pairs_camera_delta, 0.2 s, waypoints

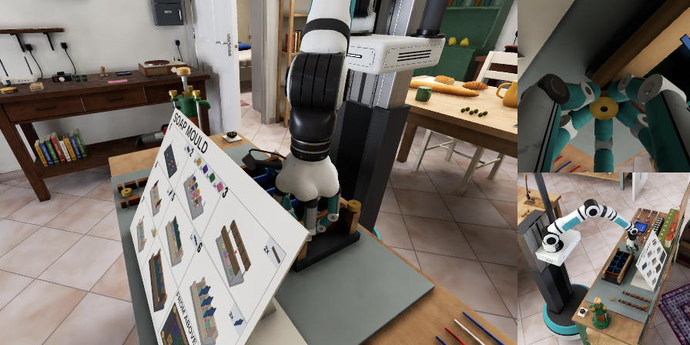R 78 97 476, 0 85 52, 95 -17 28, 21, tips 0 -19 147, 19 -6 146, 12 15 146, -10 14 146, -18 -5 146. Base. Camera 441, 0 -86 -52

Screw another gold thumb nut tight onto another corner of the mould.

position x=+0 y=+0 z=+0 rotation rx=+0.2 ry=+21.9 rz=+13.2 grip=-16 thumb thumb_x=+0 thumb_y=+11 thumb_z=-7 index index_x=-16 index_y=+5 index_z=-9 middle middle_x=-11 middle_y=-13 middle_z=-10 ring ring_x=+9 ring_y=-13 ring_z=-9 little little_x=+16 little_y=+5 little_z=-10 | base forward=+0 left=+0 turn_left=+0.0
